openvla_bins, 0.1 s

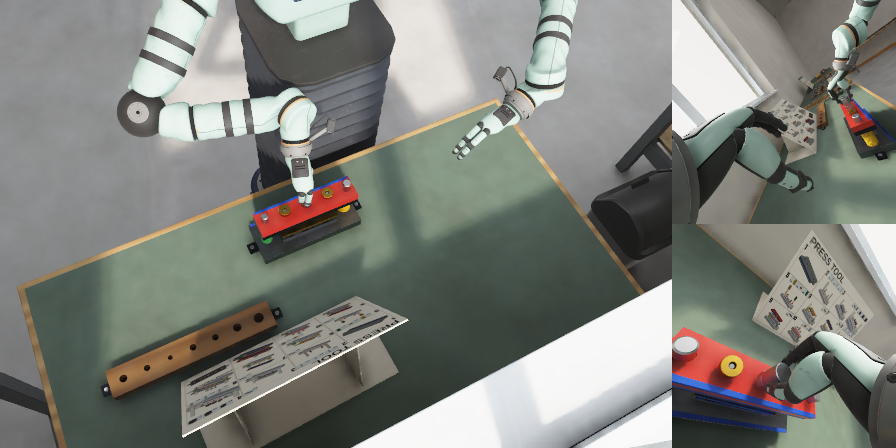R -66 -58 1235, -2 45 89, 10 89 -44, 12, tips 12 21 104, 13 52 105, 6 38 53. L 273 -162 1185, -51 58 64, 53 -38 76, 69, tips 13 2 105, 20 -80 105, 5 -81 105. Base. Camera 1229, 4 -45 -89

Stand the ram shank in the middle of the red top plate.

128 128 128 129 125 126 0 127 123 129 127 133 130 128 128 128 128 128 128 128 128 128 219 128 128 128 128 128 128 128 128 128 128 128 128
